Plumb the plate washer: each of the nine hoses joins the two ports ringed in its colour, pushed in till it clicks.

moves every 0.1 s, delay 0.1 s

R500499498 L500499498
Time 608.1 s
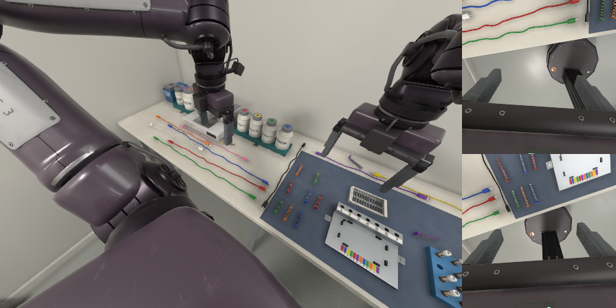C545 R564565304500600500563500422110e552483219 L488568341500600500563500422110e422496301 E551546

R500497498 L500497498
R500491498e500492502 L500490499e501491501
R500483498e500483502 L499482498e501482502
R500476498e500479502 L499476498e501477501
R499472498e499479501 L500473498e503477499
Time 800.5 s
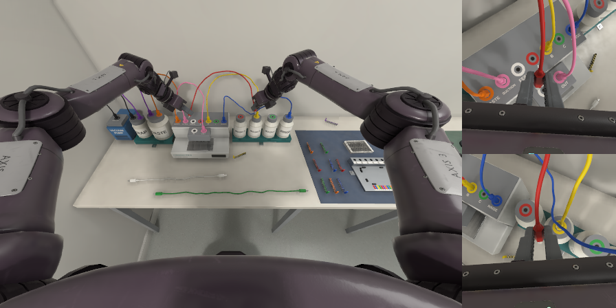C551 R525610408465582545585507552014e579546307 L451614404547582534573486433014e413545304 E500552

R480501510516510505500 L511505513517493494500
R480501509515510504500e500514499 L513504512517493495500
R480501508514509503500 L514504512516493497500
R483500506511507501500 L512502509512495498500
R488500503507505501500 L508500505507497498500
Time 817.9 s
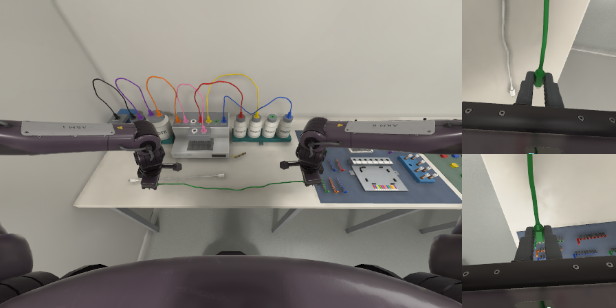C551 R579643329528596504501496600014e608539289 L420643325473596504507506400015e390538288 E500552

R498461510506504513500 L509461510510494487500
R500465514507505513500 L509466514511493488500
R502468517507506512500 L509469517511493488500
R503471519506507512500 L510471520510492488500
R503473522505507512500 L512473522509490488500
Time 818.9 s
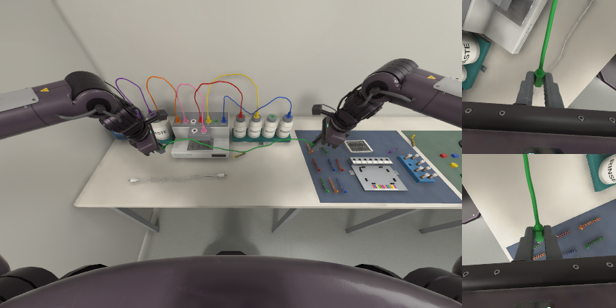C551 R579612351485598515534490594014e620534272 L433612348509595529549521415015e378533272 E500552

R496492528493512509500e478493529 L523492528496484492500
R495494528493513508500 L524495527496483493500
R495495527494514507500 L523497527497483494500
R494497526496514507500 L524498527499483495500
R493498526498514506500 L524498527500482496500
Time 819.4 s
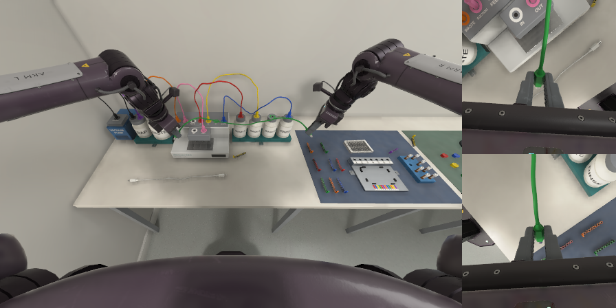C551 R577608367473596508556509582014e609532286 L446609363513596526575508434015e390530286 E500552

R493499525499514505500 L524499526501482497500
R492499524501515505500 L525501525503482497500e531500523
R491499523503515505500 L524502523505483498500e529502520
R492500521505514504500 L523503521506483498500e526506517
R491500519508513504500 L522504519508484497500
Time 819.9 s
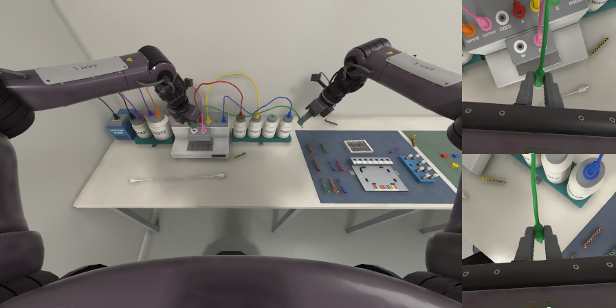C551 R573608381466593517575515564014e602535293 L460610378508594534593506463015e405531298 E500552

R490500516510512504500 L520505517510485498500
R490499514511511504500 L518505515512486498500
R491499512513510504500 L517504513514487497500
R491499511515509504500 L515504511515488497500
R490499509515508504500 L514504509515490497500
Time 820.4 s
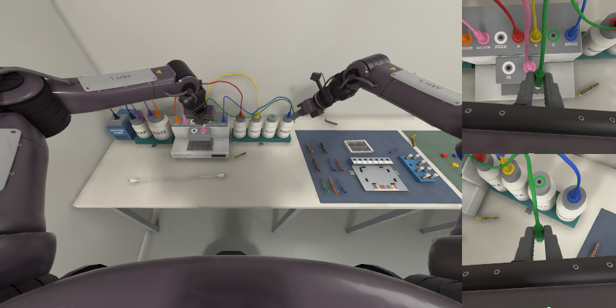C551 R568609390466584543586510550014e609542288 L470613387500584554599505491015e413535303 E500552

R489499508515508503500 L515503509515490498500
R488498509516508503500e507510491 L515503509515490498500e521508509
R487499513515507502500 L513503513514491499500
R485501517512506502500 L511504518512492499500
R483502524509504501500 L507504525509493499500e523520507
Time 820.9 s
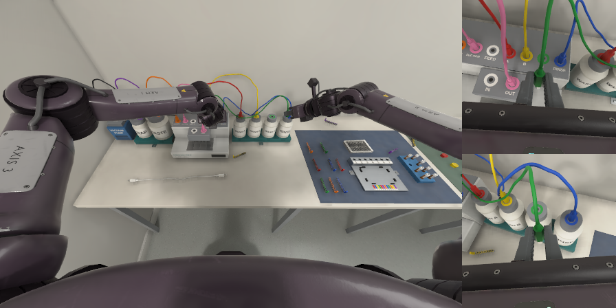C551 R563609396469568567592503539014e615548282 L478615394492568573600502509015e422540308 E500552

R483503529507503500500 L502505530506495500500e522521506
R485504529504502500500 L497505530504497500500
R488503525502501500500 L496503527
R491501518 L496501519
R494499511 L497500511
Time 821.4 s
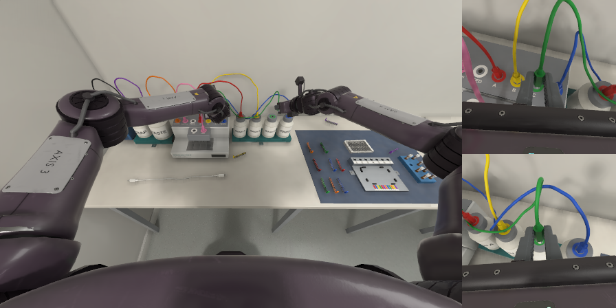C551 R555611412472560575594500534014e606552291 L479618410486561578598500518015e432548310 E500552

R497499504 L498499504
hold
L498499499
hold
hold
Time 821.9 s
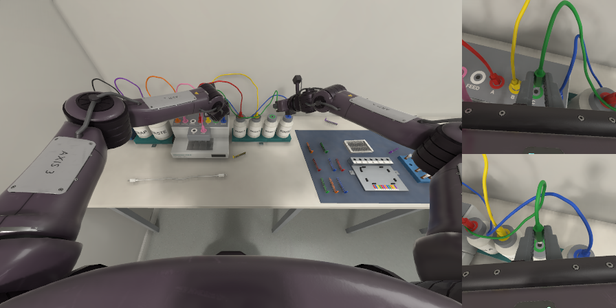C551 R554611415472560575594500534014e603553294 L479618413486560578598500518015e434549310 E500552

L499499498
R498498498
L498499497
R498498499
hold
hold
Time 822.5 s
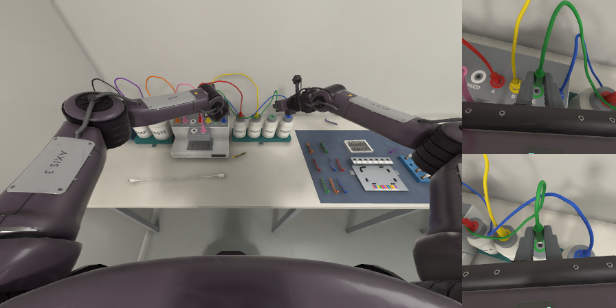C551 R554611415472560575594500534014e603553294 L479618412486560578598500517015e433549310 E500552

hold
R498504499503500501500 L499503499504500501500
R498509499507500502500 L499508500508500501500
R498515500511500504500e501517497 L499515500512500502500
R498518500513500505500e499520498 L498518499514500502500
R498517499510500503500 L499516498510500501500e503518499
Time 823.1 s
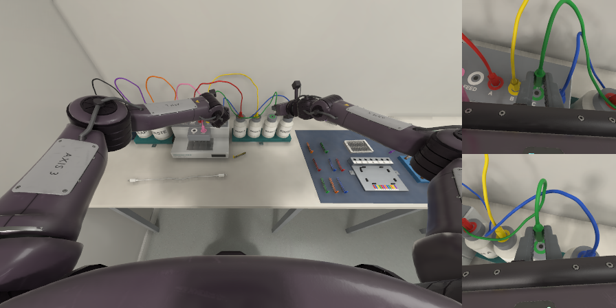C551 R553615415471552580594500534014e604557292 L478622413484552584598500518015e434552310 E500552

R499512499506500501500 L499511498505500501500
R498510498 L498509499502500500500
R498509498 L498509498
R499507498499500500500 L499507498
R499508499 L499508499499500500500
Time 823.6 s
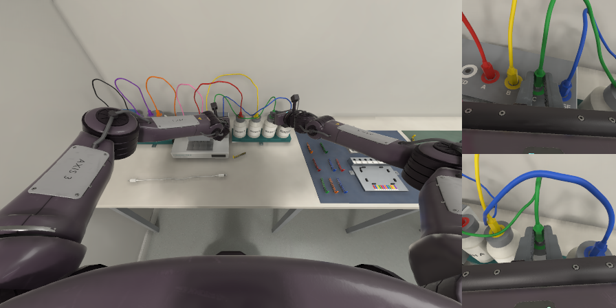C551 R553622415469542585594499534014e604563292 L478629413484542589598500518015e434557310 E500552

hold
hold
hold
hold
R499510498497500499500 L499509499497500500500
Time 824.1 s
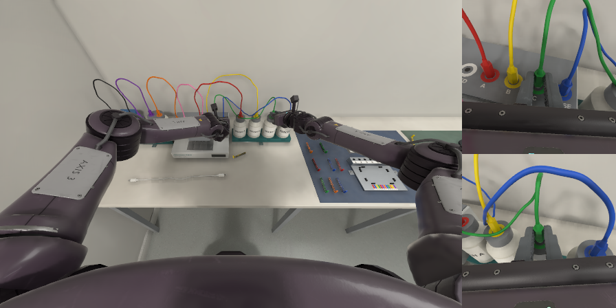C551 R553623416469542585594500534014e603564293 L478629414484542589598500518015e435559311 E500552

R499514498 L499513498
R499516498497500498500 L499516498496501500500
R499520497496500498500 L499519498495501500500
R500523497494500498500 L500523498
R500526497 L500526497494501500500
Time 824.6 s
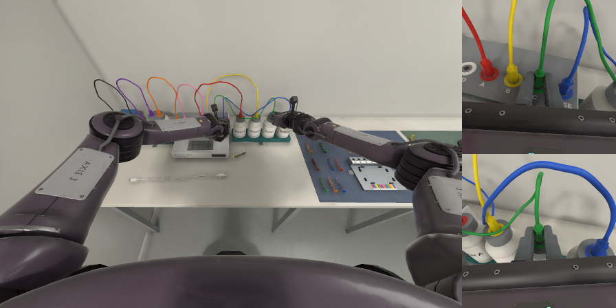C551 R553624418469541586594499534014e602565295 L478631415484542589598499518015e436560312 E500552

R500527497
L500523497493501500500
hold
hold
R499516497495499498500 L500516498495501500500
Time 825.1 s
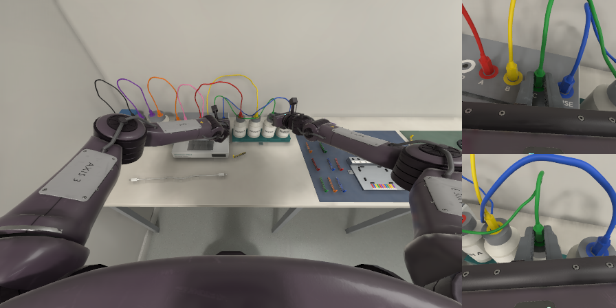C551 R553625418469541586594500534014e601566296 L479632416484542589598499518015e437561313 E500552

R499509498496499499500 L499509498496501500500
R499503498497499499500 L499503498497501500500
R499497498499500500500 L499498498499501501500e500494501
R499496498e500495501 L499497498
hold
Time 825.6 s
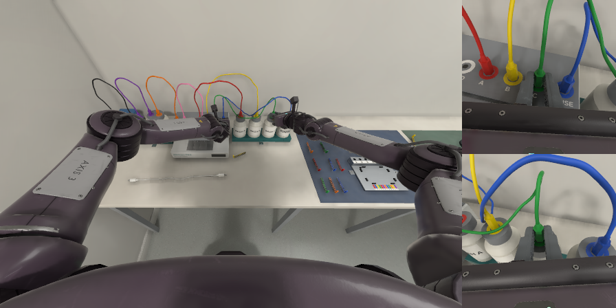C551 R553624415469542585594500534014e603565292 L478631413484542589598500518015e435559310 E500552

R499496497 L499496498500500500500
hold
hold
R499496497501500500512 L499497498500500500512
hold
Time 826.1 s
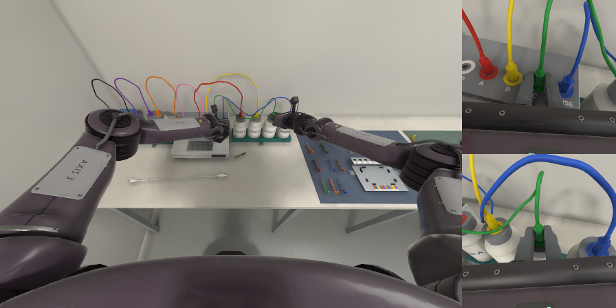C551 R553625414469543585594500534014e604564291 L478631412484543589598500518015e435558309 E500552

R499497498
hold
hold
hold
R499500498 L499500498
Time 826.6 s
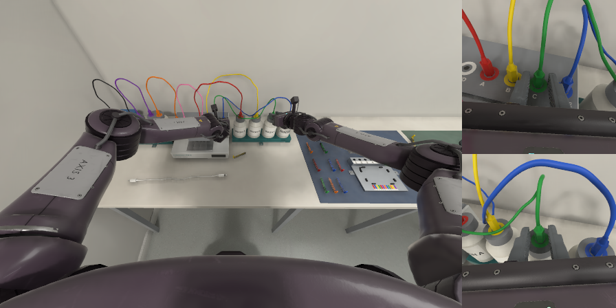C551 R553624415469542585594500534026e604564291 L478631413484542589598500518027e435558310 E500552

R501497493 L500497493
R504493486 L501493486
R506489478500499499500 L502489477
R506487473500499498500 L501486472501502501500
R502489473499497496500 L499487474501505504500
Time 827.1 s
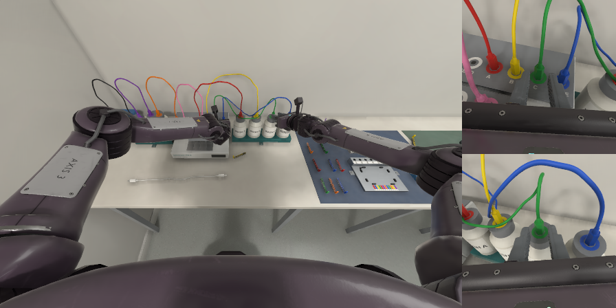C551 R555622409469542585594500535026e608562287 L479628407484543589598500518027e431556309 E500552

R496493475498495494500 L495490478500508506500
R491498479498494492500 L491491483501512509500
R488501481498492490500e502490500 L489493486501514511500e483478496
R487501481497492489500 L489494487500514511500e482481493
R488500481497492489500 L488495486499515511500e480483492
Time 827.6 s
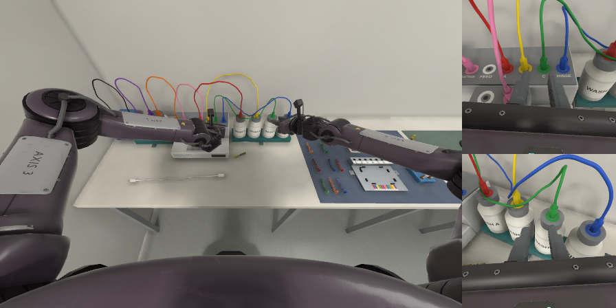C551 R552619396466550580588487545026e615557281 L476622396496540592599516497027e420546307 E500552

R488501480496492489500 L488495485499515511500e477488490
R488501480496492489500 L489496485499514511500e476492488
R488501481496492490500 L489497485498514511500e477494488
R488501481495492490500 L488498485497514512500e475497486
R488501481495492489500 L489499485497514512500e475501485
